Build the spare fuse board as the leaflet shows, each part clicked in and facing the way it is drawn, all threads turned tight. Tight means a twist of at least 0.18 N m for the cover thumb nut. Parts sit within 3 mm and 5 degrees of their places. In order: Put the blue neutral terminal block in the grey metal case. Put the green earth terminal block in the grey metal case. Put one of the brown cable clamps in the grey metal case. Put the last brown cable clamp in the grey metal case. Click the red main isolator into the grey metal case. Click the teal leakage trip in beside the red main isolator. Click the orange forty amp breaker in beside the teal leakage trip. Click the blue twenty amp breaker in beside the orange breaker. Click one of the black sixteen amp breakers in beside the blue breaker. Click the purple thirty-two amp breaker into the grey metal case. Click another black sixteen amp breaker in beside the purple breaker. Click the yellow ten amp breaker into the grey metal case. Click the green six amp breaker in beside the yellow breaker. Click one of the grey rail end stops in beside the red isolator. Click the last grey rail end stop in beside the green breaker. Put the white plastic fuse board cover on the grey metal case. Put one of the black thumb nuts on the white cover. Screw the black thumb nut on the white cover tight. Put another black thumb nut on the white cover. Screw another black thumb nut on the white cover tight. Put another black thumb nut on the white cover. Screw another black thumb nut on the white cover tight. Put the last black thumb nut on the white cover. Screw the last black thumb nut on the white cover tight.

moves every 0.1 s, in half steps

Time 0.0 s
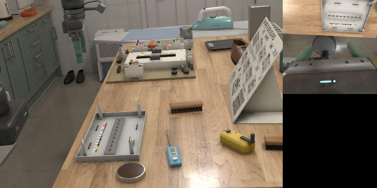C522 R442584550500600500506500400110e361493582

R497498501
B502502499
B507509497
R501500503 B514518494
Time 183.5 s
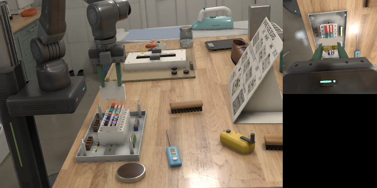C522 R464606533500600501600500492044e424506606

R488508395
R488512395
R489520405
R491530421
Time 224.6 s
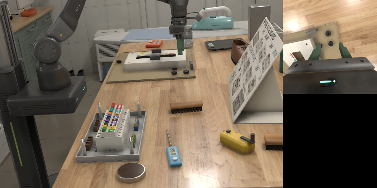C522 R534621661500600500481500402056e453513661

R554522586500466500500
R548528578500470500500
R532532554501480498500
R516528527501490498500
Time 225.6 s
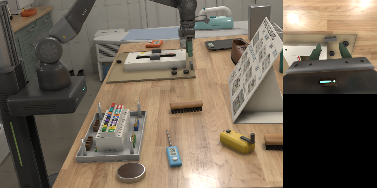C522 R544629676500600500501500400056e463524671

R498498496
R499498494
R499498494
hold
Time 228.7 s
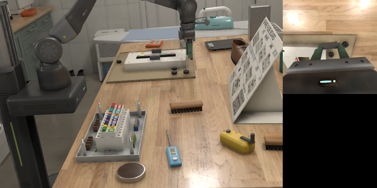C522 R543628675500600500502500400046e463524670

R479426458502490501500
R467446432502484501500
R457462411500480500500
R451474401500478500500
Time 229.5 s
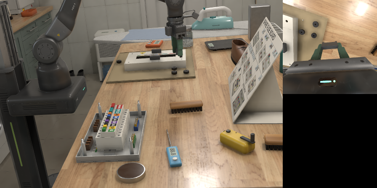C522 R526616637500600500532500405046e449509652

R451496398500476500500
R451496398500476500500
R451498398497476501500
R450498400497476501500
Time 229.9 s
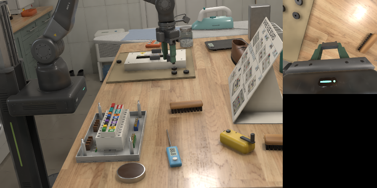C522 R516615615500600500549500413046e443506643

R451500401500476500500
R451498398500476500500
R451498398500476500500
R450498400498476499500
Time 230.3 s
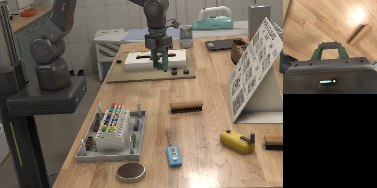C522 R506615593500600501564501423046e440505633

R451498401497476501500
R451498401497476501500
R452500399500476500500
R451498398500476500500
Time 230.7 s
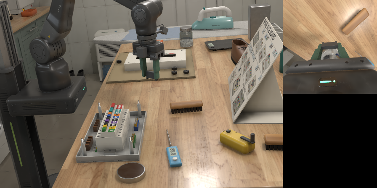C522 R496615571500600501577500436046e437506623

R450498400499476502500
R449498401497476501500
R451498401498476499500
R451498401500476500500
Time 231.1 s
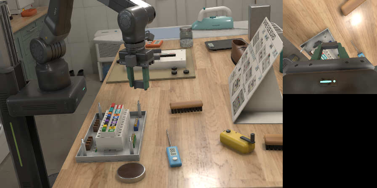C522 R485615548500600501587500451046e435509612

R451498401500476500500
R450500403498476499500
R449500401497476501500
R451502401497476501500
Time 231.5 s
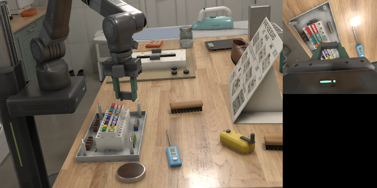C522 R475616526500600500595500467046e433514599

R451504401500478500500
R451508401500478500500
R452512404498476499500
R455518410498478499500
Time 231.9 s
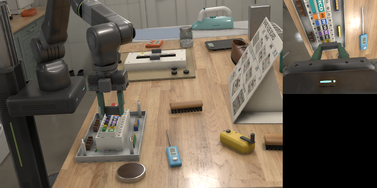C522 R465618505500600501599500484046e431523585

R461528423498482499500
R475544453499488502500
R490558482
R497564498
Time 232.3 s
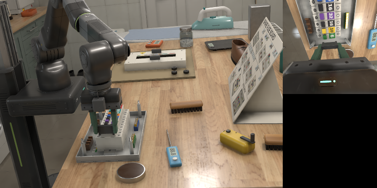C522 R461629496499600501600501491046e431532576

R498564503498500499500
R499554502
R499540502
R499520502
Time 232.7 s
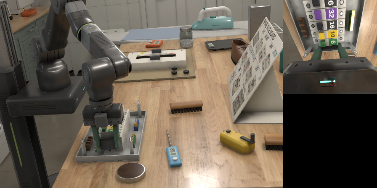C522 R461640496500600500600500491046e433537573

hold
hold
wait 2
R500496504
R498496506
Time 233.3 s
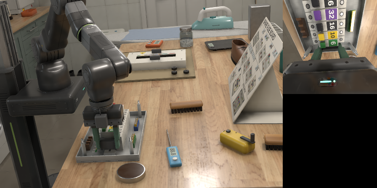C522 R461640496500600500600500491046e433537573

hold
hold
hold
R497506508496500500500
R497512512490500501500
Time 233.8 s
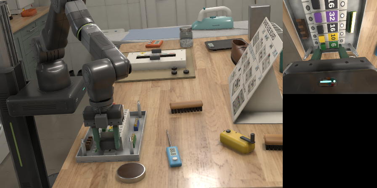C522 R461641497500600498600500491046e433536574

R500512512
R500512507494500501500
R500518504
R500522504498500499500
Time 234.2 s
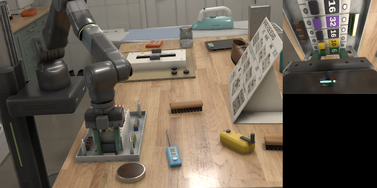C522 R461644498499600495600500491046e434535575

R497528505
R498536503
R498538503
R498536503
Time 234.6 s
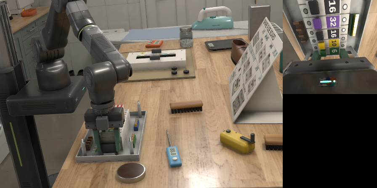C522 R461644498500600495600500491046e434536574

R498524503
R498510503
R498502503
R498496503
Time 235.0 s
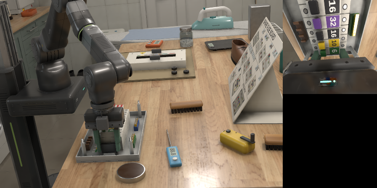C522 R461644498500600495600500491046e434536574

R498494503
hold
hold
R498494503497500501510
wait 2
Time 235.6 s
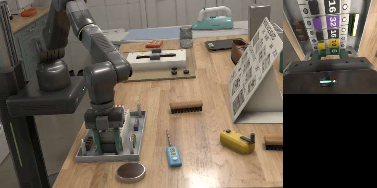C522 R461644498500600495600500491055e434535575

hold
hold
hold
R500478504
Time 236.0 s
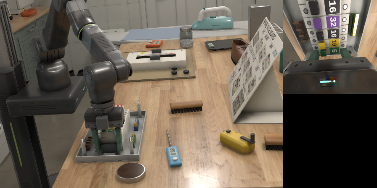C522 R461643498499600494600500491056e434535575

R500458504
R500428504
R498414503
R501420513500502500500
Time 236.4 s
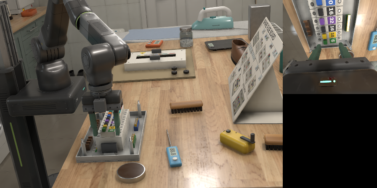C522 R461628498500600494600500491056e431529579

R504440531500506500469
R512458564501514498500
R518468592501522498500
R522480608501526498500
